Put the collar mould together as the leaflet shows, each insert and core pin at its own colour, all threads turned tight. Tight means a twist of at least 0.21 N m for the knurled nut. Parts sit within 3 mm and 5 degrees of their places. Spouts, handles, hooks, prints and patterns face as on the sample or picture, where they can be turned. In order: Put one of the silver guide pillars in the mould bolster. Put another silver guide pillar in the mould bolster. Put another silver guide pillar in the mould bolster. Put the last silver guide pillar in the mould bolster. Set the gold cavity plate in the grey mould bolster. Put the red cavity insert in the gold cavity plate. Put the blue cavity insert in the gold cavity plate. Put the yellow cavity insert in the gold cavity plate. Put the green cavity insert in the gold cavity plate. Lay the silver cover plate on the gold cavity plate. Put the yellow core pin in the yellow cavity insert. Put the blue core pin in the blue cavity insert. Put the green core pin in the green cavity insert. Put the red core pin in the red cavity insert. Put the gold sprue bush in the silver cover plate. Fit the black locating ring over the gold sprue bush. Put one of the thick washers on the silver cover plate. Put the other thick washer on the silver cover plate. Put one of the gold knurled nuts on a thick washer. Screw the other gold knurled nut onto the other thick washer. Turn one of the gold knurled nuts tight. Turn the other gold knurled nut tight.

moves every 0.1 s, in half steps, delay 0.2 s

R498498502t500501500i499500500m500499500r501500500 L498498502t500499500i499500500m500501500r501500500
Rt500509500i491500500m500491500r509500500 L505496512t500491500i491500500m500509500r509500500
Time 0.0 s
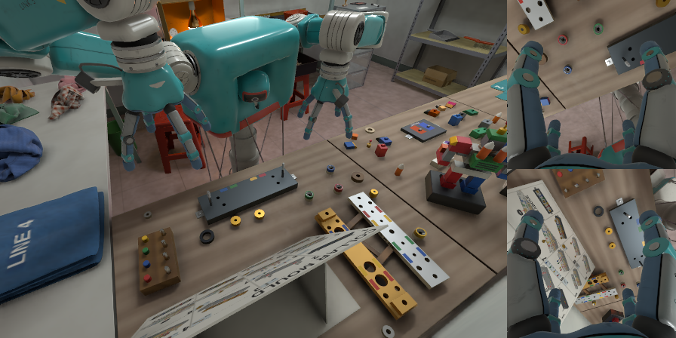C543 R462553329500600500571500571126t500427623i572500623m500572623r428500623e398520355 L543579382500600499430500429126t500573623i573500623m500427623r427500623e580540443

Rt500512500i488500500m500488500r512500500 L518496529t500488500i488500500m500512500r512500500
Rt500511500i489500500m500489500r511500500 L533496552t500489500i489500500m500511500r511500500e553482543
Rt500508499i490500499m500490499r510500499 L545496573t500492500i489500500m500511500r511500500
Rt500506500i490500500m500490500r510500500 L552492587t500494500i489500500m500511500r511500500
Rt500505500i489500500m500489500r511500500 L554494593t500495500i489500500m500511500r511500500
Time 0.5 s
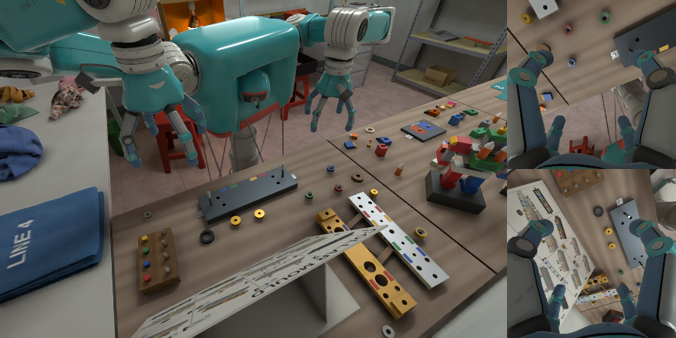C543 R462554329500600500571500571107t500440623i560500624m500560624r440500624e398520355 L548579390500600499430500429107t500560623i560500623m500440623r440500623e587539448

Rt500505500i488500500m500488500r512500500 L556494593t500495500i489500500m500511500r511500500
Rt500507500i489500500m500489500r511500500 L556494593t500494500i489500500m500511500r511500500
Rt500508500i489500500m500489500r511500500 L556494593t500492500i489500500m500511500r511500500
Rt500508500i488500500m500488500r512500500 L556494593t500491500i488500500m500512500r512500500
Rt500508500i488500500m500488500r512500500 L556494593t500491500i488500500m500512500r512500500
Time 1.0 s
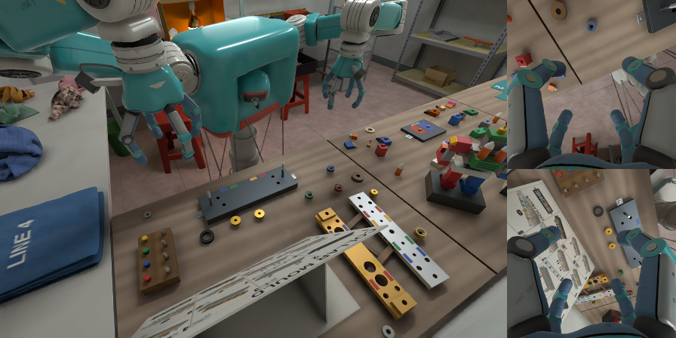C543 R462554329500600500571500571082t500449623i544500623m500544623r456500623e398520355 L563578416500600499430499429082t500551624i544500624m500456624r456500624e606539469

Rt500509500i488500500m500488500r512500500 L556494593t500492500i488500500m500512500r512500500
Rt500512500i494500500m500494500r506500500 L556494593t500489500i494500500m500506500r506500500
Rt500512500i494500500m500494500r506500500 L556494593502500500500t500488500i494500500m500506500r506500500
Rt500509500i498500500m500498500r502500500 L556494593t500488500
Rt500512496i479500492m500479492r521500492 L556494591t500488496i479500492m500521492r521500492e492492623
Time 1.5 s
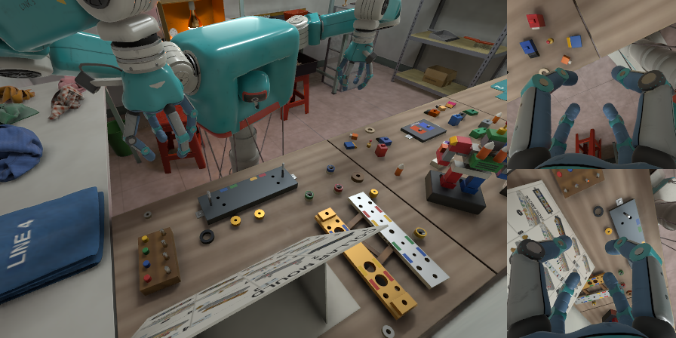C543 R462553329500600500571500571053t500464623i530500624m500530624r470500624e398520355 L579577441500600499430499429053t500537624i530500624m500470624r470500624e616540499

Rt500504500i499500500m500499500r501500500 L556494591t500496500i499500500m500501500r501500500e478484624
Rt500512496i484500494m500484494r516500494 L556492593t500499500
Rt500499502i508500503m500508503r492500503 L554494591i509500503m500491503r491500503
Ri507500502r493500502 L552494585
Rm500510503 L543494569
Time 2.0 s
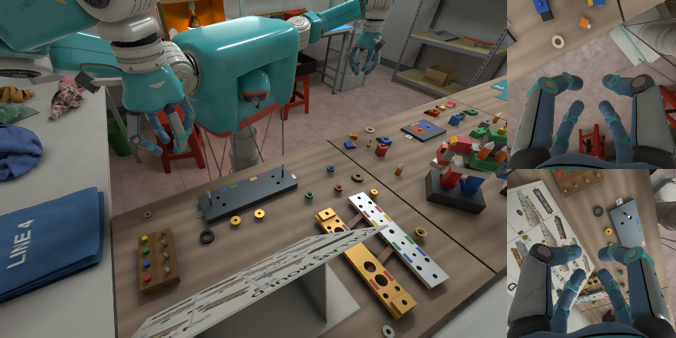C543 R462553329500600500571500571025t500478621i517500620m500517620r483500620e398520355 L595576467500600499430500429037t500526623i524500623m500476623r476500623e612538533

L531494550
Rt500499500 L518496529
L507498510
hold
hold
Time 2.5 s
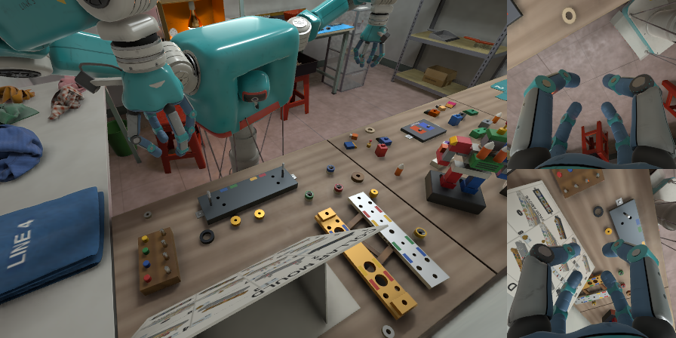C543 R462553329500600500571500571039t500474623i526500623m500526623r474500623e398520355 L604576481500600500430500429040t500526623i527500623m500473623r473500623e600533553

hold
hold
R500496500
L498496502
R498496502
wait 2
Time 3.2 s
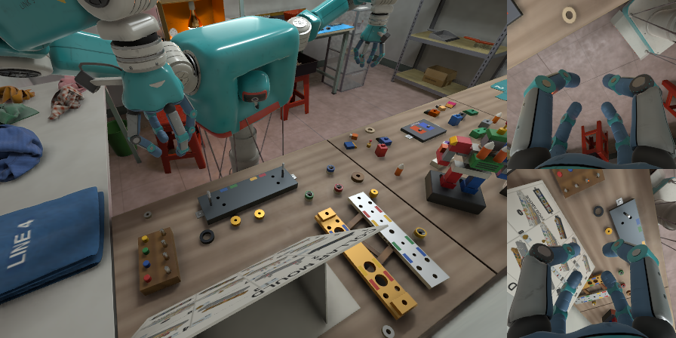C543 R462553329500600500571500571039t500473623i526500623m500526623r474500623e398520355 L604576481501600500430500429040t500526623i527500623m500473623r473500623e600533553

hold
B497500496
B490500484
B481501467
R492494507 L494494502500500500500 B472500452
R494496504 B464499442
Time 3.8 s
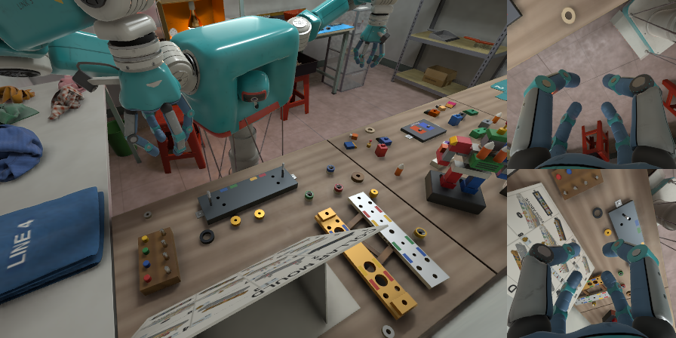C543 R459553330500600501572500569039t500473623i526500623m500526623r474500623e395520358 L603576480500600500429500430040t500526623i527500623m500473623r473500623e600533553

R498498500 B460499429
R496498500 L500498500 B458499419
B458498415
B461497416
B466496419
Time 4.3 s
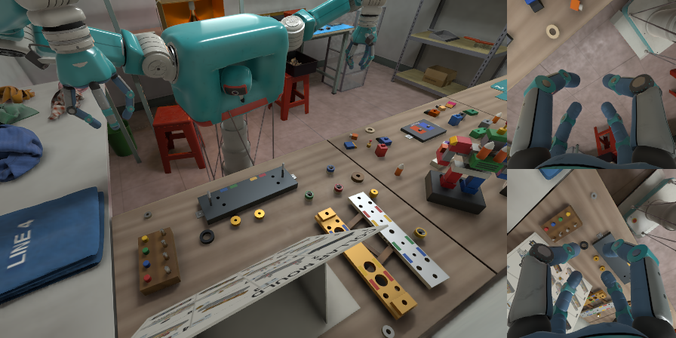C543 R422553353500600500583500555039t500473623i526500623m500526623r474500623e365521392 L592575475500600500417500444040t500526623i527500623m500473623r473500623e603533545

L500500496 B473496426
B481496441
L502500500 B492495462
R504498498 B504494479
R506500494 L502498498 B518495490
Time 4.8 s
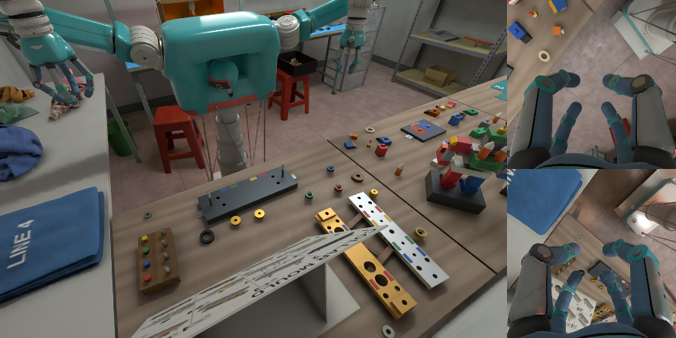C543 R390553380500600500592500539039t500473623i526500623m500526623r474500623e342521428 L580575466500600500408500461040t500526623i527500623m500473623r473500623e604533533

L502498500 B532496498
B544497505
B552497503
B557498500
B558498500
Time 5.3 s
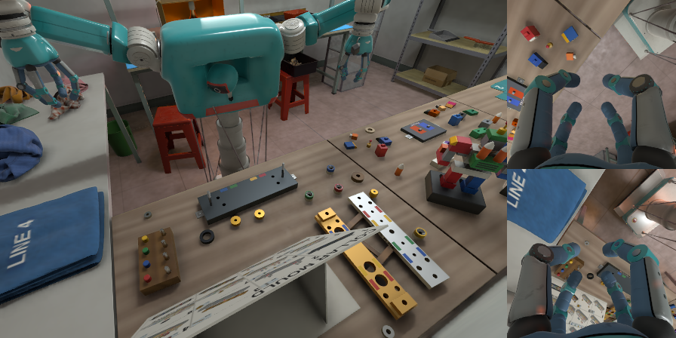C543 R386553373500600500595500532039t500473623i526500623m500526623r474500623e341520424 L581575446500600500405500468040t500526623i527500623m500473623r473500623e610533511

B555498499
B548498500
B538498504
B525498507
B511498510
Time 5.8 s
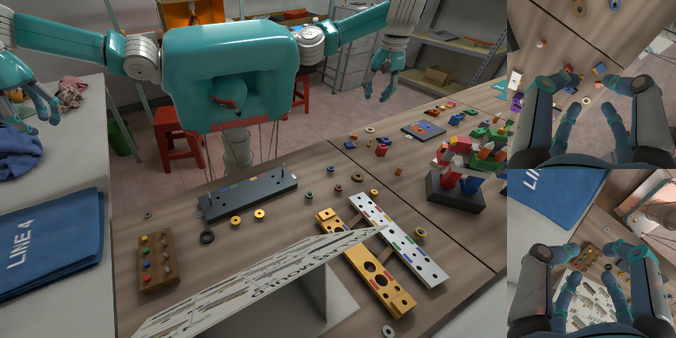C543 R390553349500600500596500528039t500473623i526500623m500526623r474500623e348520402 L588576414500600500404500472040t500526623i527500623m500473623r473500623e620533476

hold
hold
hold
hold
R512512499500504500500t500505500i495500500m500495500r505500500 B500500500
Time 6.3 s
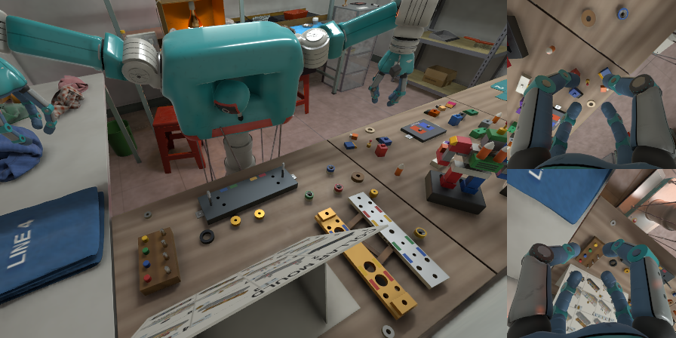C543 R393553341500600500596500528039t500473623i526500623m500526623r474500623e350520394 L590575407500600500404500471040t500526623i527500623m500473623r473500623e622533472

R524528500500508500500
R538548496500512500500t500505500i495500500m500495500r505500500e507502482
R550564491500514500500e512500473
R556574492500518500500t500512495i484500493m500484493r516500493e518496469
R560576494500518498500t500502500i497500500m500497500r503500500
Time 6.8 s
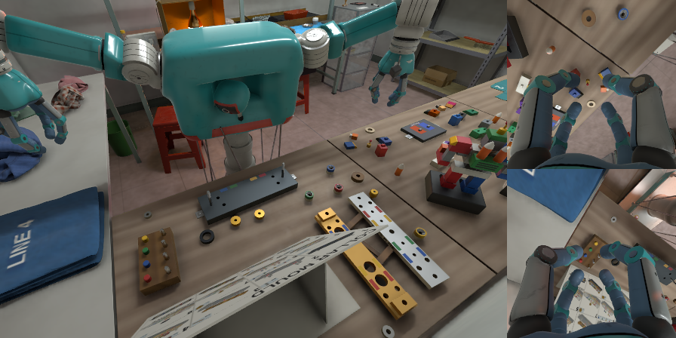C543 R399559340500600500597500523031t500478623i522500623m500522623r478500623e351520392 L591575407500600500404500471040t500526623i527500623m500473623r473500623e622533472

R562578492500518498500t500511495i484500492m500484492r516500492
R561576490500520500500t500496501i504500502m500504502r496500502
R562576492500520500500t500496502i506500503m500506503r494500503
R560578492500518498500
R558578492500518498500m500505502
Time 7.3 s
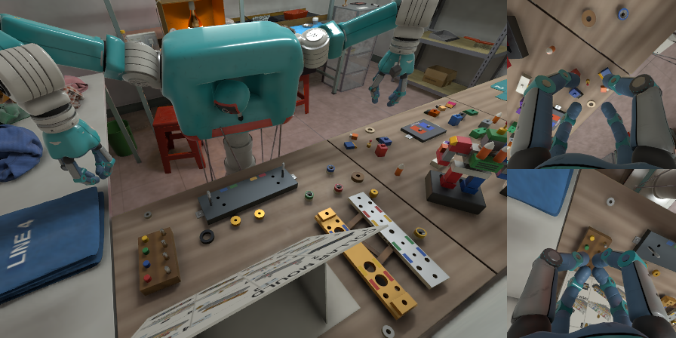C543 R415581337500600501600500506009t500487620i510500619m500510619r490500619e359517381 L591575407500600500404500471040t500526623i527500623m500473623r473500623e622533472

R557578490500518500500
R554574491498518500500
R546568495498516500500
R528554498500510498500
R512536499500504498500
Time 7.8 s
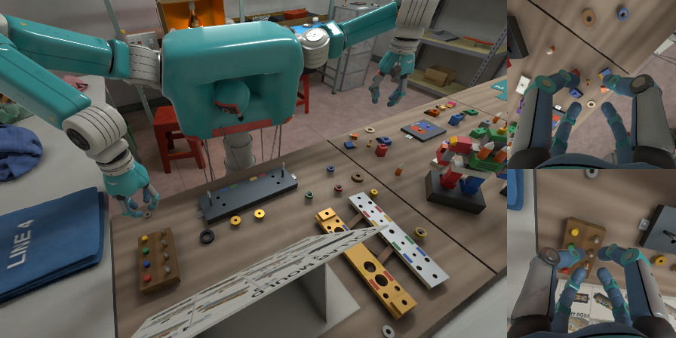C543 R431603334499600500599501488024t500481623i519500623m500519623r481500623e375518365 L591575407500600500404500471040t500526623i527500623m500473623r473500623e622533472

R502516500
hold
hold
hold
R500498502
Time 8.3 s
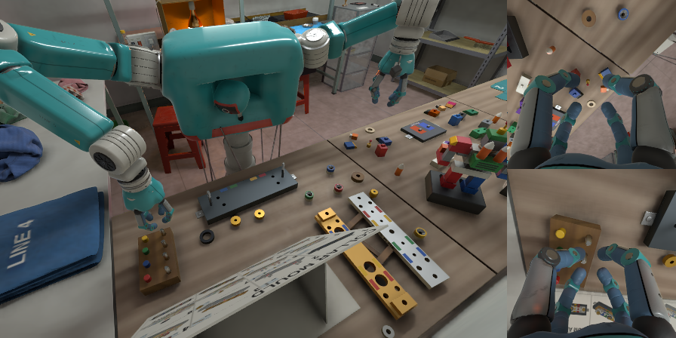C543 R435613333500600500599500483024t500481623i519500623m500519623r481500623e380521360 L591575407500600500404500471040t500526623i527500623m500473623r473500623e622533472

R500506502
R496518502
R494530500
R494536500
R494536500498500500500
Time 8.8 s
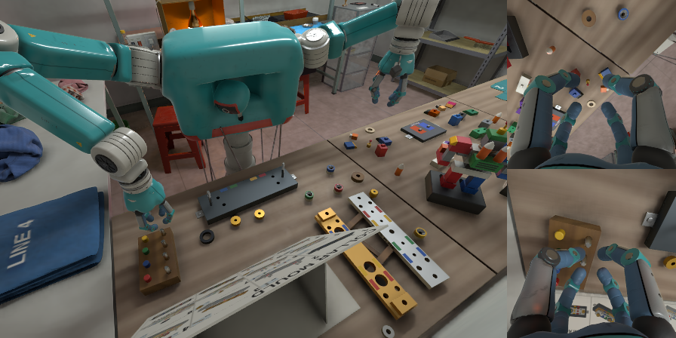C543 R435615333500600500599500484024t500481623i519500623m500519623r481500623e380522359 L591575407500600500404500471040t500526623i527500623m500473623r473500623e622533472

R496534502
R498530502
R498522502
R500512502
hold
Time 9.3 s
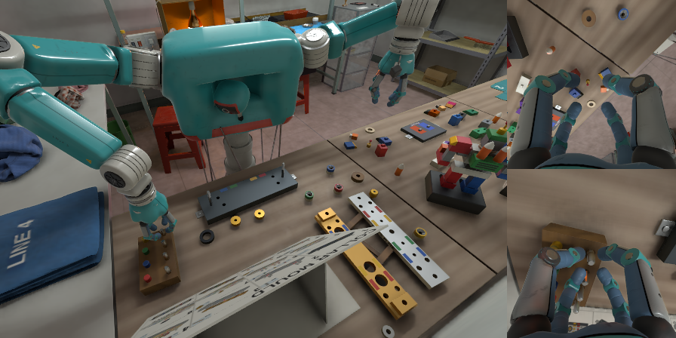C543 R434625333500600499599500484024t500481623i519500623m500519623r481500623e382527356 L591575407500600500404500471040t500526623i527500623m500473623r473500623e622533472

R500498500
hold
hold
Rt500505500i495500500m500495500r505500500
hold
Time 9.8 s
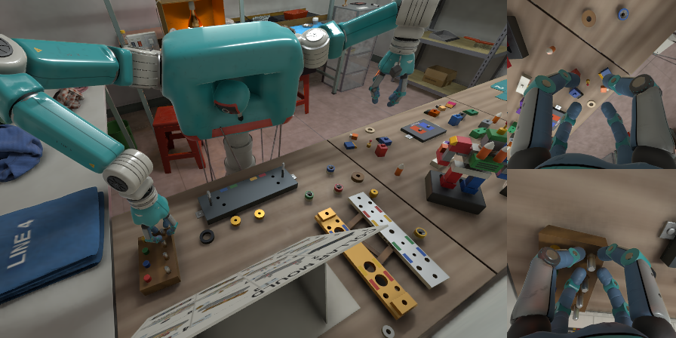C543 R434627333500600499599500483024t500481623i519500623m500519623r481500623e382528355 L591575407500600500404500471040t500526623i527500623m500473623r473500623e622533471

Rt500505500i494500500r506500500
Rt500505500i494500500m500495500r506500500
Rt500505500i494500500m500495500r506500500
Rt500505500i494500500m500495500r506500500
Rt500506500i494500500m500495500r506500500
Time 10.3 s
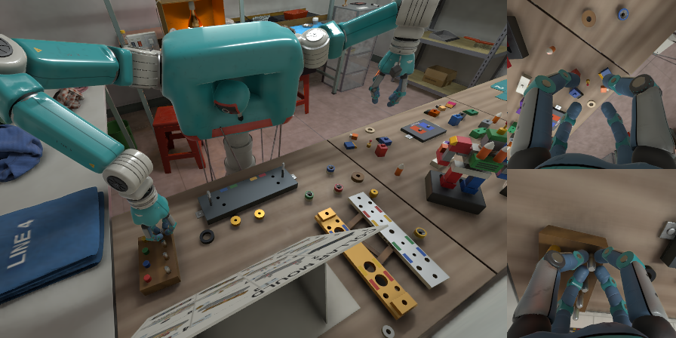C543 R434627333500600499599500484015t500486623i514500624m500514623r486500624e382528355 L591575407500600500404500471040t500526623i527500623m500473623r473500623e622533471

Rt500502499i497500498m500498499r503500498
Rt500505496i491500494m500492495r509500494
Rt500509493i485500490m500486491r515500490
Rt500512493i482500489m500483490r518500489
Rt500511494m500485491
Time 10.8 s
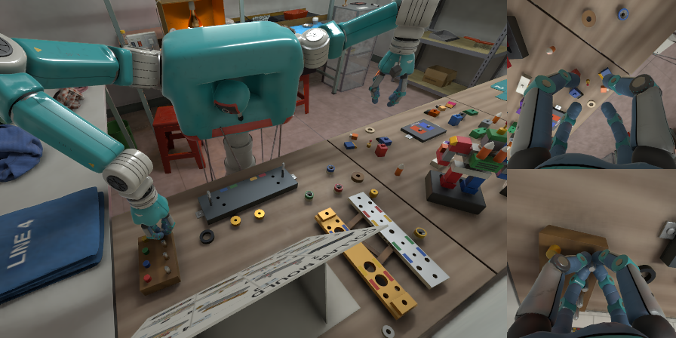C543 R434627333500600499599500483007t500490624i510500624m500511624r490500624e382528356 L591575407500600500404500471040t500526623i527500623m500473623r473500623e622533471

R500488500
R500474500m500485491
R500460502e497478512
R502454506
R509456521500496502500
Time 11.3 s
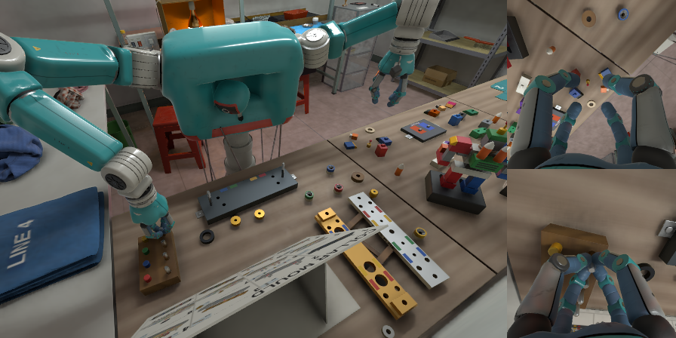C543 R434625333500600499599500484005t500491623i509500623m500509623r491500623e382527356 L591575407500600500404500471040t500526623i527500623m500473623r473500623e622533471

R521466549500492502500
R531476570500488500500
R537484582500486500500
R542490587502486500500
R546494587502488500500e545480487
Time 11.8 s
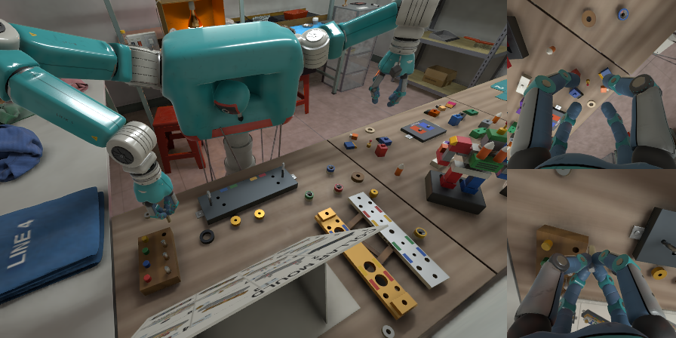C543 R438615342499600499599501489005t500491623i509500623m500509623r491500623e382521359 L591575407500600500404500471040t500526623i527500623m500473623r473500623e622533471

R553492579502486500500e565480484
R563492570502486500500e581482483
R571494548500488498500 L500498502
R577498517500488500500
R562508498502490500500
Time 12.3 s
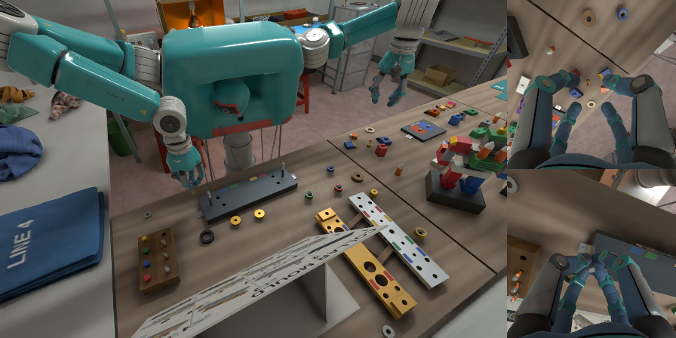C543 R453613364499600500600501502005t500491623i509500623m500509623r491500623e397515356 L591575407500600500404500471040t500526623i527500623m500473623r473500623e622533471

R534520496
R512520499
hold
hold
hold
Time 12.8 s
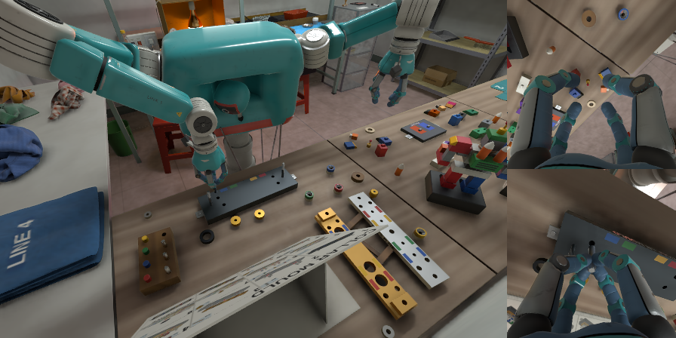C543 R466616366499600500600501509005t500491623i509500623m500509623r491500623e412518352 L591575407500600500404500471040t500526623i527500623m500473623r473500623e622533472

hold
R500504500498500498500
R502512500
R502514500
R502514498
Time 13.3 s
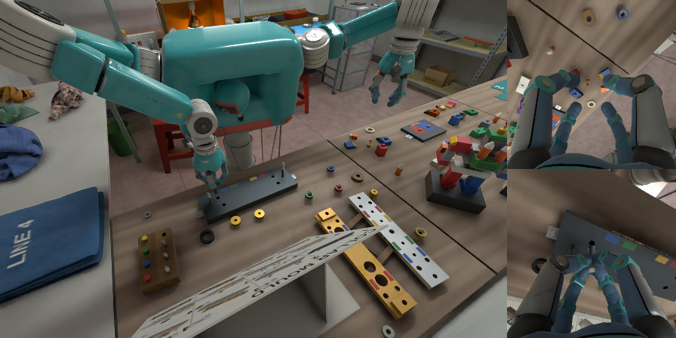C543 R466618366500600500600500509005t500491623i509500623m500509623r491500623e412519352 L591575407500600500404500471040t500526623i527500623m500473623r473500623e622533472

R500516500498500500500
R498516500
R500508502
hold
hold
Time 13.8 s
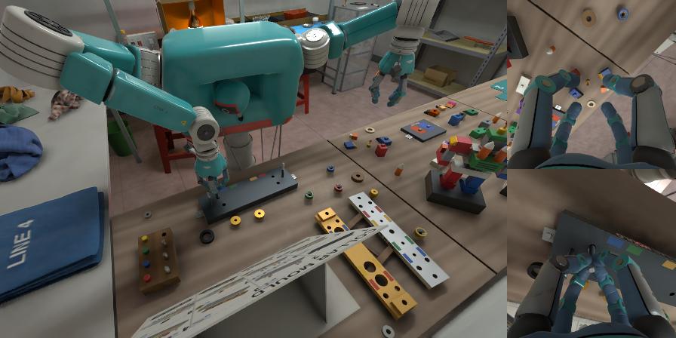C543 R467623365500600499600500509005t500491623i509500623m500509623r491500623e414522350 L591575407500600500404500471040t500526623i527500623m500473623r473500623e622533472

hold
R498506502
R500514502
R498514502
hold
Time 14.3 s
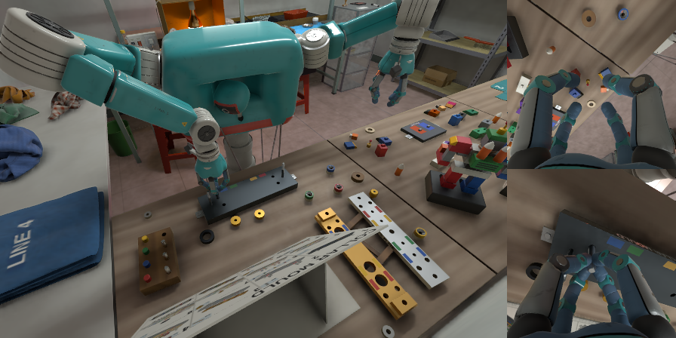C543 R467623365501600498600500509005t500491623i509500623m500509622r491500623e414522350 L591575407500600500404500471040t500526623i527500623m500473623r473500623e622533472

hold
hold
Rt500505497i491500495m500492496r509500495
Rt500501500i499500500m500499500r501500500
Rt500498500i501500500m500501500r499500500
